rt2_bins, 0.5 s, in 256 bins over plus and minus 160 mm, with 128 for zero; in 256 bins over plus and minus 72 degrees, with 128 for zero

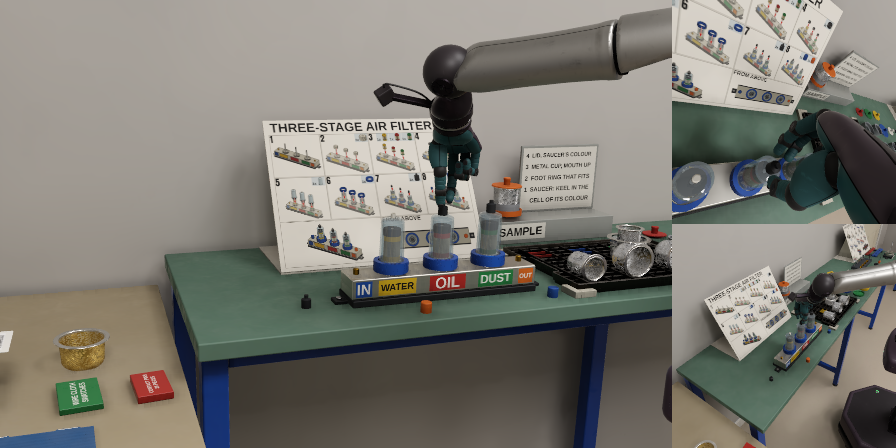R 522 274 168, 0 0 -100, 76 -65 0, 24, tips 15 27 124, 24 66 125, 6 66 125, -10 41 64, -22 40 58. Base. Camera -502 948 409, 88 -41 -23, -42 -91 2

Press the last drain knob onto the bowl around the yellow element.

0 134 218 121 127 128 162 188 128 128 128 128 128 128 128 129 128 128 127 130 128 128 129 128 128 128
